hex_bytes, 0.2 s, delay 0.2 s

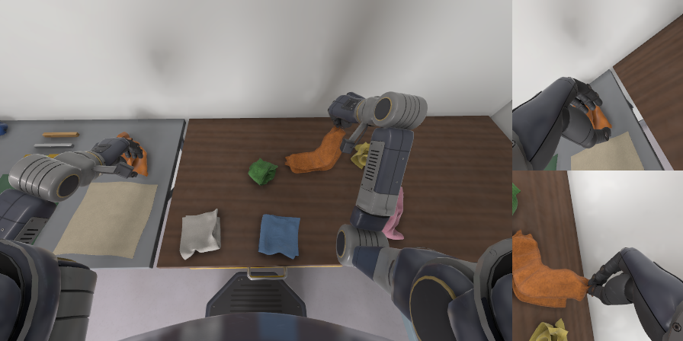R 258 459 462, 34 87 35, -65 -5 76, 0, tips 16 41 125, 22 51 126, 8 51 126, -12 47 122, -28 49 109. L -340 488 333, 0 98 20, 2 20 -98, 40, tips 15 -19 125, 21 -74 125, 4 -74 125, -12 -75 122, -27 -77 109. Base. Head 0 57. Camera 1471, 0 84 54, 100 0 0

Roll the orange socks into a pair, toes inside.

7FC7EE849800800800FFF80080080080080080080080080080080080080080080080080080080080080094D800800800800800800800800800800800800800800800800800800800800
